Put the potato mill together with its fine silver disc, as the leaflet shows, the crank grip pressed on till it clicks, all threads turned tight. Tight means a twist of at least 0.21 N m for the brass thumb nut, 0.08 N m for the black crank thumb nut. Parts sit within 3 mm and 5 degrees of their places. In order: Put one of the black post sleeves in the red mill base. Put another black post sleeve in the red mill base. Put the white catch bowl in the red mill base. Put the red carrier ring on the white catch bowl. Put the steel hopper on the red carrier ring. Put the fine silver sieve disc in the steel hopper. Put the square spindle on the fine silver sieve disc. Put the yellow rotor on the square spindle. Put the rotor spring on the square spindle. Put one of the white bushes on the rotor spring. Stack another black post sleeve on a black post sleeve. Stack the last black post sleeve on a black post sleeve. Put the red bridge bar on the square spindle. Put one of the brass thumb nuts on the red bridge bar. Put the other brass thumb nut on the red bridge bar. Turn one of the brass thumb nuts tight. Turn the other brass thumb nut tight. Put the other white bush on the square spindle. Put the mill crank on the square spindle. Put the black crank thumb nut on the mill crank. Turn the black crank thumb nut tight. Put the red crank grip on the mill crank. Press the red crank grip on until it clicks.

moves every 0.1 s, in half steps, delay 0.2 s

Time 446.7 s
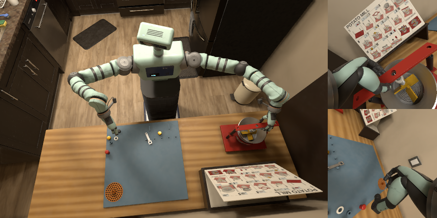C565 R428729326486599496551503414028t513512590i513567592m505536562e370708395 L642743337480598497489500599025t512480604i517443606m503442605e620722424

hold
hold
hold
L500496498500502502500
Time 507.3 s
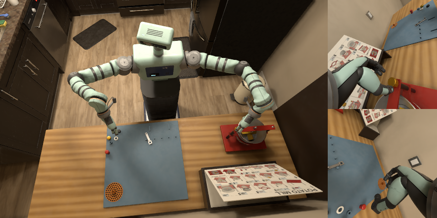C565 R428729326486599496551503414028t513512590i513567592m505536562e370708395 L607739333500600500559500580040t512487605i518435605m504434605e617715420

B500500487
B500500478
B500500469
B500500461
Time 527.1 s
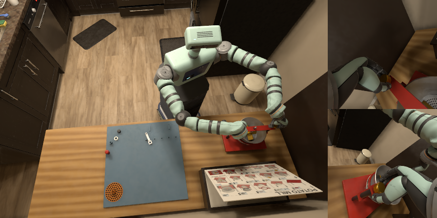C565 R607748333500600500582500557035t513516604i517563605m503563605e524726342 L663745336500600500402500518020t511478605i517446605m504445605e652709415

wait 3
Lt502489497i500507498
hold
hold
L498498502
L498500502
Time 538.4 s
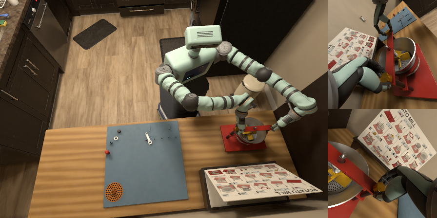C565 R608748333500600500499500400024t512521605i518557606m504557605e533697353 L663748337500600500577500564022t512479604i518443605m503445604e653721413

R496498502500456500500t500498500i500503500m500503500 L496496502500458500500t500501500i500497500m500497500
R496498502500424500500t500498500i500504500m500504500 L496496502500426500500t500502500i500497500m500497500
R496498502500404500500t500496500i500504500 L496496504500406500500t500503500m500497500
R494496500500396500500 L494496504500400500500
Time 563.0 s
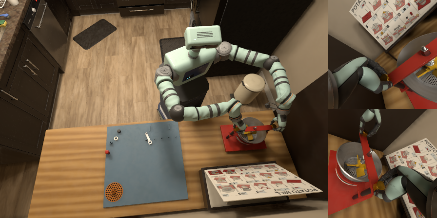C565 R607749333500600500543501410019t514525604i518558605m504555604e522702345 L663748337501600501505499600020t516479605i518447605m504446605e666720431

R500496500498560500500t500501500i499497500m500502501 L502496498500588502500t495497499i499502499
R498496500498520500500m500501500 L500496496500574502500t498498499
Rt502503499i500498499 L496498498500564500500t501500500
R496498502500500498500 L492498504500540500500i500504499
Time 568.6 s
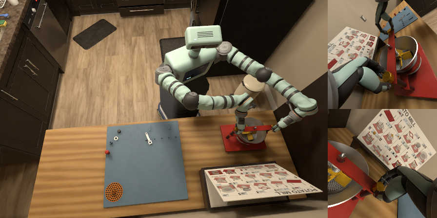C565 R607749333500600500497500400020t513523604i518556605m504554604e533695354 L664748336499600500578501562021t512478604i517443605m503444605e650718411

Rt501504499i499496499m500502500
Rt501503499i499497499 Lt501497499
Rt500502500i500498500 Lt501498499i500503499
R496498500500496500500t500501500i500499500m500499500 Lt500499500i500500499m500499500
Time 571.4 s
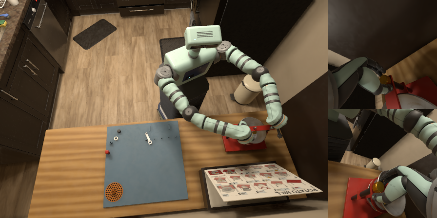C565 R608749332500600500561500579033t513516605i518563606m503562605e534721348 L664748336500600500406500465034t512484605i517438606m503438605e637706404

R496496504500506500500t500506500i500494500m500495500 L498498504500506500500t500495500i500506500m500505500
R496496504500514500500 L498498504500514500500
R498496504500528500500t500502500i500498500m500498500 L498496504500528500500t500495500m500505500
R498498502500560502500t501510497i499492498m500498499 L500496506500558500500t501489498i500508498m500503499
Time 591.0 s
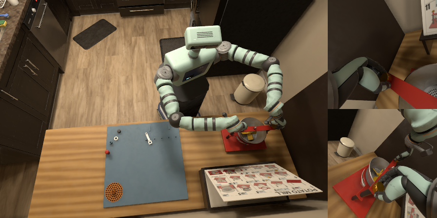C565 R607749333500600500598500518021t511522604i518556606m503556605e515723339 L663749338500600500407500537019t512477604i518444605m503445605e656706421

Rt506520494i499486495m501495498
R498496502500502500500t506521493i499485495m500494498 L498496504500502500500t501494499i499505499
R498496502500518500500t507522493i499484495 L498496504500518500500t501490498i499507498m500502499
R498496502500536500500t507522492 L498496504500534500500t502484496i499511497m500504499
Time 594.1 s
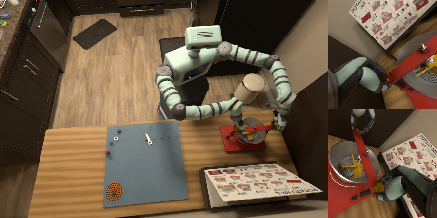C565 R607749333500600500559500419020t510523604i518555605m503554605e518706343 L663749338500600500479500598019t514477604i517444605m503446605e666716433

hold
L496496502t500489497
R498498502500512500500t508510498 L496496502500510500500
R498498502500534500500 L496496502500526500500t500491497i499507498
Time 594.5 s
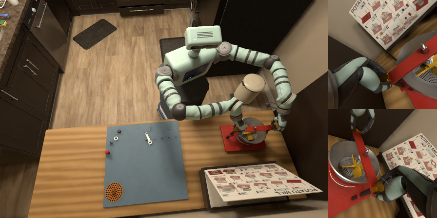C565 R607749333500600500559500419020t510523604i518556606m503554605e518705343 L663749338500600500479500598020t513477605i518444605m503445605e666716433

R498496504500550500500 L498496502500538500500t500492498
R498496502500556500500t508510498 L498496502500542502500m501501499
R498496502500558500500 L498496502500542500500t500490497i500508498m501502499
R498496504500558500500 L496496502498542500500t500488497i500509498
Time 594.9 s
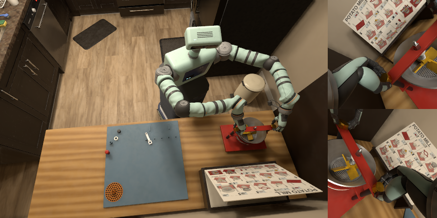C565 R607749333500600500530500405020t509522604i519556606m503554605e525700347 L663749337500600500504500600020t513478604i517444605m503445605e666719433

R500496504498544500500t508509498i499494498 L496496502498534500500t500486496i500510497m500503499
R504496504498520500500t508507499m500501500 L498496502500516500500t501483495i500511496m500504498
Ri499495499 Lt501486496i500510497m500503499
Rt505509498i500493499m500499500
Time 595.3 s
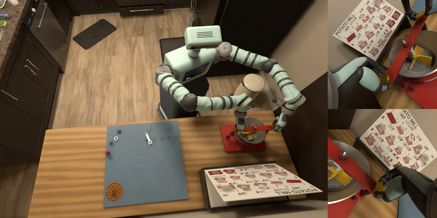C565 R607749333500600500500500400020t512522605i517556605m503554605e532696353 L663749338500600500527500596019t512477604i518444605m504445605e666722430

Rt504513496i500491497m500498499 Lt501486496
Rt502507499i500495499m500499500 L498494502500510500500t502485496i499511497
R498498502500498500500t500499500i499500500m500501500 L496494500500528500500
R498498502500490500500i500501500m500502500 L496496500500538500500
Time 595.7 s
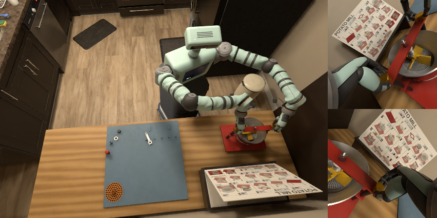C565 R607749333500600500500500400020t513522604i518556605m503554604e532696353 L663749338500600500530500595020t512477604i518444605m504445605e665722430

R498498500500480500500t500498500i500502500m500502500 L496496502500542500500
R496498500502458498500t500498500i500502500m500503500 L496494502500542500500
R496498502502428500500t500497500i500503500m500503500 L496494502500542500500t500489497i500509497m500502499
R494496502500408500500t500495500i500504500m500506500 L494496502500532498500t499490497
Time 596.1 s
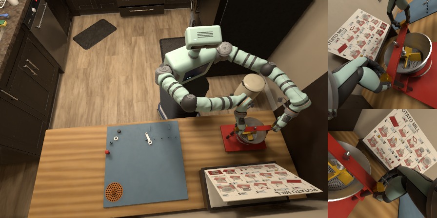C565 R607749333500600500518500402025t512520605i517558606m503556605e528699349 L664749337499600500558500582020t514477604i517444605m504445605e661723423

R494496500500402498500t500496500 L494496502500516498500t499489497
R496496500500400498500 L496494502500504500500t500486496i500510497
R496496500500400500500t501500500 Lt501483495i500511497m500503499
R496498500500422498500
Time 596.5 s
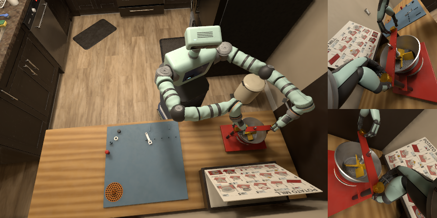C565 R607749333499600500579500439034t512516605i517562606m503562605e514711341 L663749337500600500569500572020t513478604i518445605m503446605e658722419

R498498500502462498500 Lt501482494i499512496
Lt501480494i499513496m501504499
hold
Lt501482494m500503499
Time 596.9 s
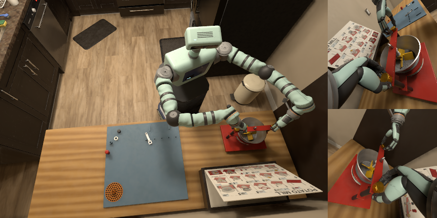C565 R607749333500600500595500470033t513516605i517562606m503562605e512717339 L663749337500600500569500572019t513477604i518445605m504446605e658722419

Rt500506500i500493500m500496501 Lt500491497i499507498m500502499
L496496502500496500500t500501500i500501500m499500500
R496498502500502500500m500495500 L496496502500490500500t500501500i500499500m500499500
Rt500501500i500497499m500499500 L496496504500480500500t500501500i500498500m500498500
R496496502500504500500t501515496i500487496m500496498 L498496504500458498500t500501500i500497500m500497500e525498535
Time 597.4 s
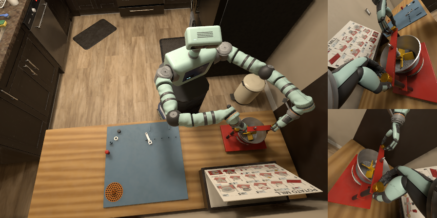C565 R607749333500600500595500470025t513521605i517558606m503559606e512717339 L663749337500600500568500574022t513479604i518444605m503446605e659722420

R496496502500508500500t503529488i499478491m501491496 L498496504500430498500t500502500i500497500m500497500
R496496502498520500500t504536482i499473488m501488495 L496496504500412500500t500504500i500495500m500494500
R496496502498538500500t505534483i499474489m500491496 L496496504500406500500
R496496500500550498500t505535482i499473488m500490496 L496496502498404500500t500502500i500498500
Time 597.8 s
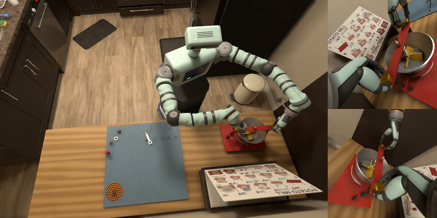C565 R607749333500600500593501465020t513524604i517557605m504556604e512715339 L664749337501600501533499594027t513481605i518440605m503443605e665720430

R496496498500554498500t506532484i499475489 L496496500498404500500m500498500
R494496498500554500500t508527488i498479492m501492498 L496496500500404500500
R494496496500556502500t509520492i498483494m501495498 L496496500500402500500
R496496500500556500500t510514496i500487497m500499500 L494496500500402500500
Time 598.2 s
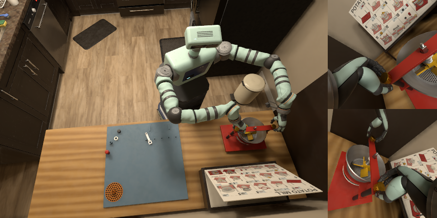C565 R607749333500600500574500433018t507525603i517556605m503555604e515709341 L664749338500600500462500592033t513484604i518438605m503438605e665713432

R498496502500554500500t510509498i498491498m500502501 L496496500500404500500
R498494504500542500500t510506499i498493498 L498496500500404498500
R498494502498520500500t509504499i498494498m500503500 L498496502500402498500
R498496502t507502499i498495498m500502500 L496496502502402500500
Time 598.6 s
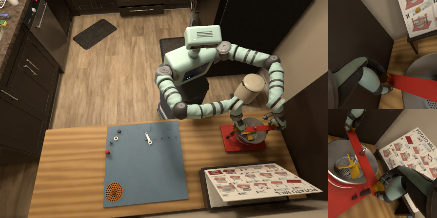C565 R607749333500600500542500409019t508525604i519556606m503555604e522702345 L663749337499600500410499543033t513484604i518438605m503438605e656706420

R498496502500502500500t508505499i498493498m500501500 L494494502502402500500
Rt508513497i499489497m500498500 L494494502500426498500
Rt508526491i499482494m500493498 L494496504500466500500
R502496506t509538480i499474488m500488495 L498496506500492500500
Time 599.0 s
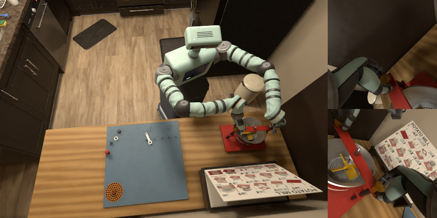C565 R606749332500600500537500407022t511522604i517556605m503557604e523702346 L663749337500600500404500473033t513484604i518438605m503438605e639705406

Ri500473488
Rt508533483i499474489m501494498
Rt508527488i499477491m500501501
Rt507521492i499482494m500503502 L500500504
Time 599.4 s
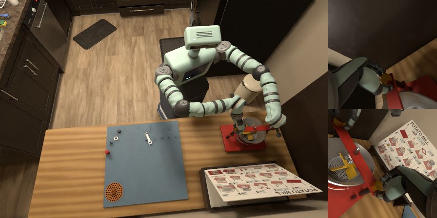C565 R606749332500600499537500407013t512526603i517556605m503547601e523702346 L663748337501600500406501465033t513484604i518438605m503438605e638705405

Rt506515495i497485495m500505502 L504502506
Rt505510497i496488496m500505502 L506502506
Rt505507499i499490498m500504502
Rt505506499i500492498m500503501
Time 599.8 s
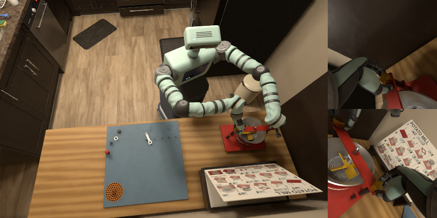C565 R606749332500600500537500407016t512525604i517556605m504551603e523702346 L663749337501600500406501465033t513484604i518438605m503438605e638706405

Rt504505499i500494499
Rt503504499i500495499m500502500 Lt500499500i500501500
Rt502502499i500498499m500501500 Lt500495500i500505500m500504500
Rt500500501i500499500m500499500 Li500505500
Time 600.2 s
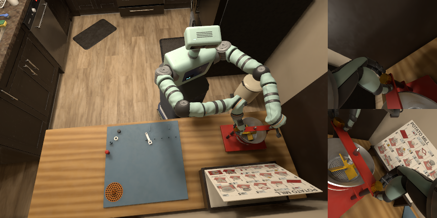C565 R606749332500600500537500407020t512523604i517556606m504554604e523701346 L663749337500600500406500465033t513484604i518438605m503438605e638706405

Rt500499500i500501500m500499500 Lt500495500i500505500m500504500
Rt501499500i500501500m500501500 L500498506500502500500t500496500i500504500m500504500
Rt501498500i500502500m500503500 L500498506500506500500t500495499i500503499m500501500
Rt501497500i500503500m500504500 L500496504500508500500t502480493i499512496m500505498
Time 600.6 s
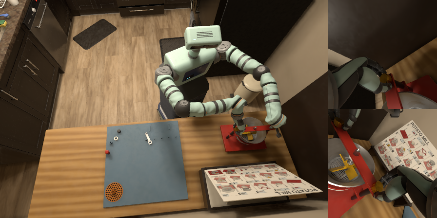C565 R607749332500600500537500407023t511521604i517558606m504555604e523701346 L664749337500600500406500466024t513480605i518444606m503443605e639706405

Rt501494500i500506500m500506501 L500496504500518500500t504465484i499522491m500510496
Rt501496500i500504500m500505501 L500496506500534500500t505459477i499527487m500512495
L502496506500542500500
Ri501500499m500502500 L502496506500544500500t504462480i498526488m501512496
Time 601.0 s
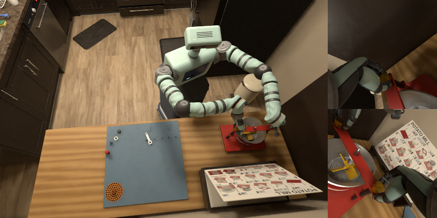C565 R606749332500600500537500407033t512516605i517563606m503560605e523702346 L663749337500600500402500480018t514476604i519446605m503445604e643705408

L502496508500546502500t502466483i499523490m501510496
L502496506500546502500t500472488i499519493m501507497e533502533
L502496506500546500500t498479493i499514496m501504499
Rt500501500 L502496506500544500500t497485495i500510497m501502499
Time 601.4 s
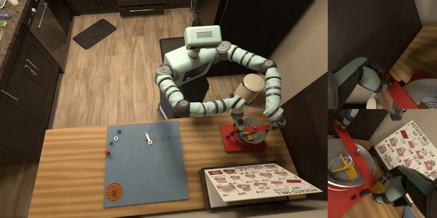C565 R607749332500600500537500407034t512516605i518563605m503562605e523701346 L663749337500600500401500514018t515476604i517446605m503446604e651704416

L504496506500534500500t496489497i501508498m500501500
Lt496492498i500506499m500501500
Lt496493498i500504499m500499500
Lt496491498i499506499m500501500
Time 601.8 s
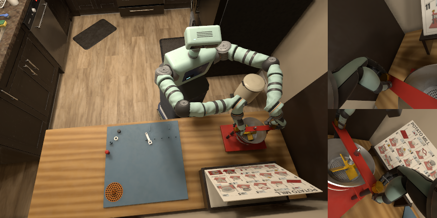C565 R607749333500600500537500407034t512516605i518563605m503562605e523701346 L663749337500600500407500537020t514478604i518445605m503445605e656706421

Lt497488497i499507498
Lt498484496i499510497m500503499
hold
R502496506 Lt497486496i500509497
R504496506
Lt497488496i499508497
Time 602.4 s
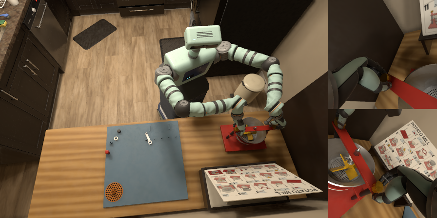C565 R607749333500600500537500407033t512517605i518563605m503562605e523701346 L663749337500600500407500537020t514478605i518445605m503445605e656706421

R500498504 Li499507498
Lt497486496i499508498
L502496506500504500500t498481494i499511497m500504499
L502496506500520500500t499478492i499514495m500505498
